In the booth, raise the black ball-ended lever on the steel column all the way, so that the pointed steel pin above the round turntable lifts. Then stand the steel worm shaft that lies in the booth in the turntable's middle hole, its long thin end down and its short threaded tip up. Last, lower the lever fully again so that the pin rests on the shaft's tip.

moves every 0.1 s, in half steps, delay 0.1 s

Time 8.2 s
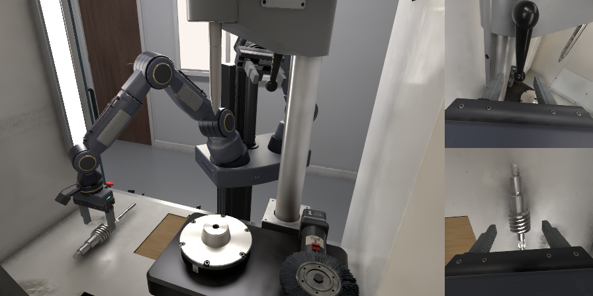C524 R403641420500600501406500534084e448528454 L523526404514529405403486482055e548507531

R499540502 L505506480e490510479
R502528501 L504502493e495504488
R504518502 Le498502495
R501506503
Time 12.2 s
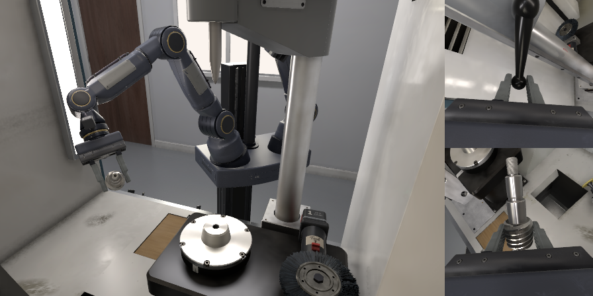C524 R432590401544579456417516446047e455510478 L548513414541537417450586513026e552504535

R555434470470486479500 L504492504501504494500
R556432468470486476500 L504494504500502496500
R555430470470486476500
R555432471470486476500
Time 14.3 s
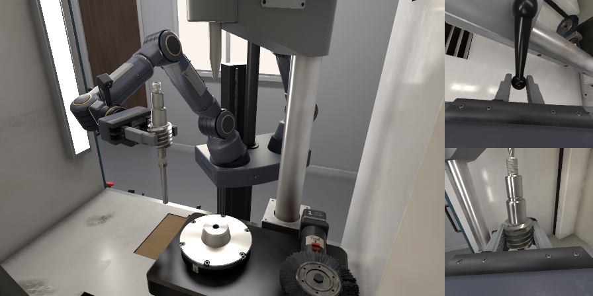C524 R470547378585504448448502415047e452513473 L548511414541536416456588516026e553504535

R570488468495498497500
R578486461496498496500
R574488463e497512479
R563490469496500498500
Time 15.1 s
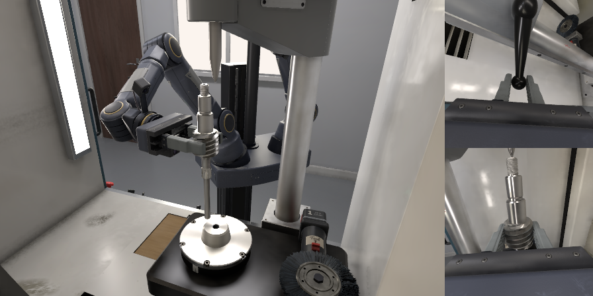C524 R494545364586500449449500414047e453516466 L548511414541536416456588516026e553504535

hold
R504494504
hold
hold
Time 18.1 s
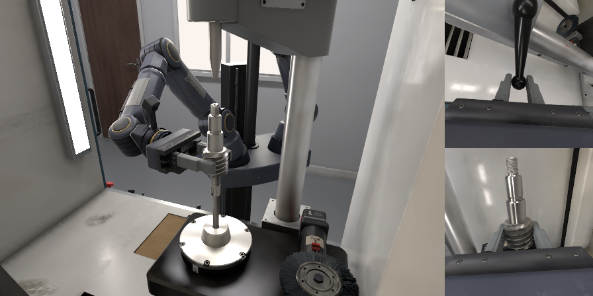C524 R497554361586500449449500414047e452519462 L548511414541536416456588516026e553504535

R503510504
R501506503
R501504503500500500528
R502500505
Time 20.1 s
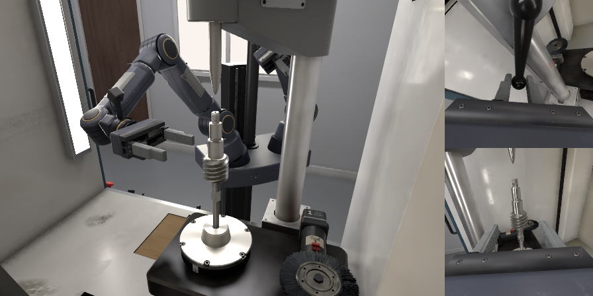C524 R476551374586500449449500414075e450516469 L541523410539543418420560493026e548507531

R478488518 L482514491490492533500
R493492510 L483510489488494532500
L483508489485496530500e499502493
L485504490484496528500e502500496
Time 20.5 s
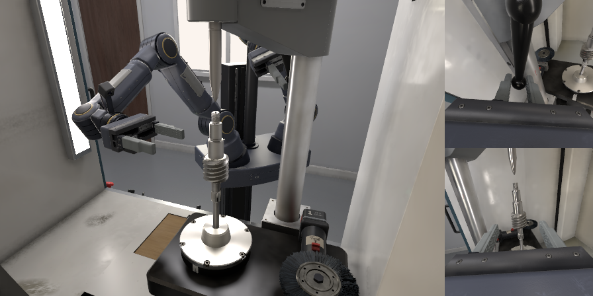C524 R471550376586500449449500414075e450515471 L536527406532546417409539487026e546508528

L485504490482498527500e504500497
L485502490482498527500e501500498
L485500490481498529500e496502500
L483498489481498529500e494502499
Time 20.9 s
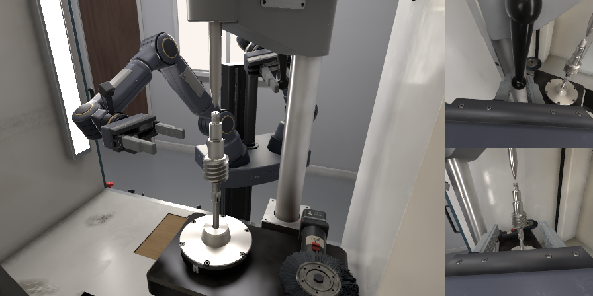C524 R471549376586500449449500414075e450515471 L530529403523540411403517482026e547508528

L485498490482498527500e496504496
L487496491483498525500e496504494
L489496495486498520500e498504495
L496496498490498515500e498502495
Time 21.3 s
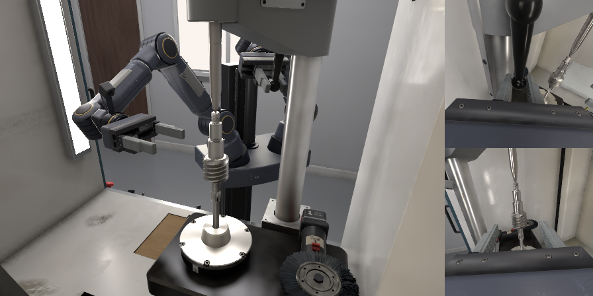C524 R471550376586500449449500414075e450515471 L525529399516532407402495482026e546508528

L502496501495498511524
L502496501
hold
R501498503
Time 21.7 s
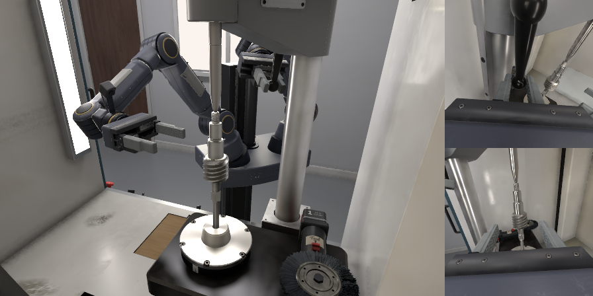C524 R472549376586500449449500414075e450516471 L525529399515530406402490481026e546508527

hold
hold
L500498504
L498496513
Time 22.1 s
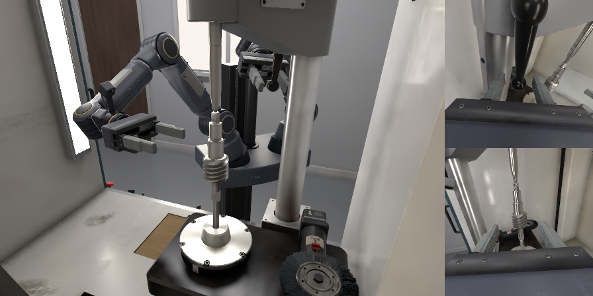C524 R472549376586500449449500414075e450516471 L525528399515530406402489481050e546509527

L497492523e506494514
L496486545e516486530
L491480563e521482544
L490476573e524482550
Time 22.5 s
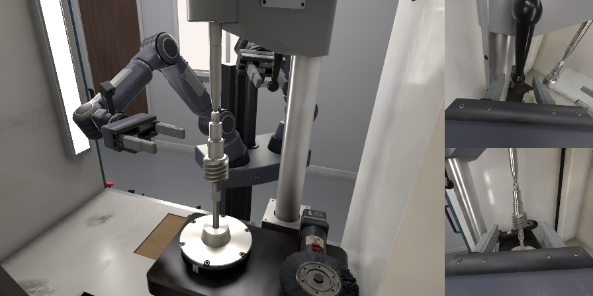C524 R472549376586500449449500414075e450516471 L524527404515530406402489481050e547507530

L491476572e517488551
L494484553
L497490532
L499494515
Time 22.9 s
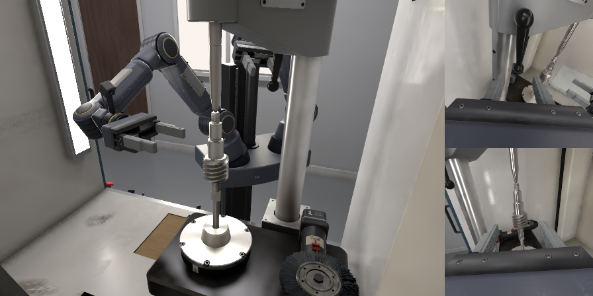C524 R472549376586500449449500414075e450516471 L522523417515530406402489481050e551504540

hold
R501498503
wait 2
R501498503
hold
R500500500
hold
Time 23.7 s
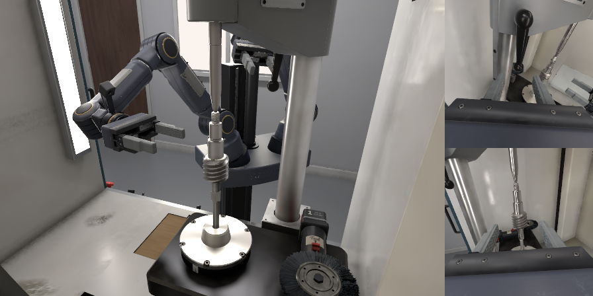C524 R471549376586500449449500414075e450516471 L522522417515530406402489481050e551504541

hold
hold
hold
hold
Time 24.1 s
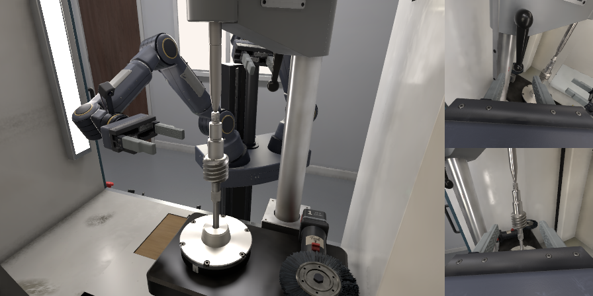C524 R471550376586500449449500414075e450516471 L522522417515530406402489481050e551504541

hold
hold
hold
hold
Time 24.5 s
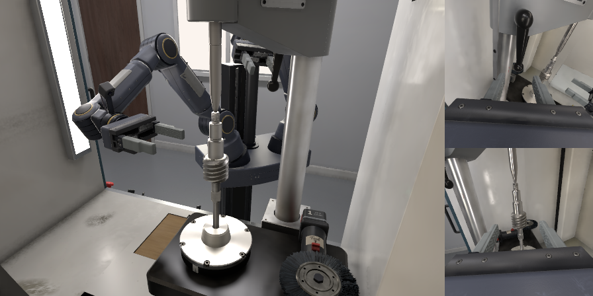C524 R471550376586500449449500414075e450516471 L522522417515530406402489481050e551504541

hold
hold
hold
hold
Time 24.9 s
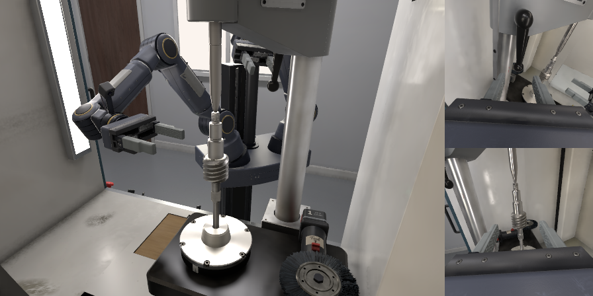C524 R471550376586500449449500414075e450516471 L522522417515530406402489481050e551504541

done
